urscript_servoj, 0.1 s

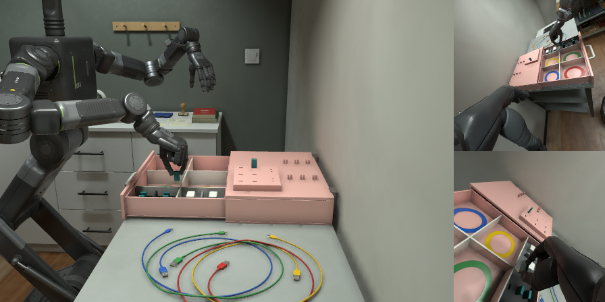R joints 46 70 -58 121 -140 61 -125, 448 -302 918, 6 0 -100, 100 2 6, 5, tips 15 33 124, 16 59 125, 7 45 63, -10 43 55, -22 42 51. L joints 60 49 -32 107 84 -90 -10, 457 214 1085, 0 0 -100, -57 82 0, 96, tips 15 12 123, 21 -106 124, 4 -106 125, -13 -107 122, -28 -104 102. Torso joints 327. Base. Camera 641 -1363 1324, -4 95 -31, 100 4 0
servoj([0.8030, 1.2295, -1.0150, 2.1118, -2.4391, 1.0633, -2.1883]) # right
rq_move(243) # right
set_thumb([0.015, 0.033, 0.124]) # right
set_index([0.016, 0.059, 0.125]) # right
set_middle([0.007, 0.045, 0.063]) # right
set_ring([-0.010, 0.043, 0.055]) # right
set_little([-0.022, 0.042, 0.051]) # right
servoj([1.0427, 0.8539, -0.5634, 1.8593, 1.4732, -1.5633, -0.1725]) # left
rq_move(0) # left
set_thumb([0.015, 0.012, 0.123]) # left
set_index([0.021, -0.106, 0.124]) # left
set_middle([0.004, -0.106, 0.125]) # left
set_ring([-0.013, -0.107, 0.122]) # left
set_little([-0.028, -0.104, 0.102]) # left
set_torso([0.327])
set_base([0.000, 0.000, 0.0000])

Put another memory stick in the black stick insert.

servoj([0.7238, 1.2971, -1.0339, 2.1530, -2.5005, 0.9883, -2.1334]) # right
rq_move(255) # right
set_thumb([0.017, 0.045, 0.120]) # right
set_index([0.018, 0.048, 0.121]) # right
set_middle([0.007, 0.045, 0.062]) # right
set_ring([-0.010, 0.044, 0.055]) # right
set_base([0.000, 0.000, 0.0002])
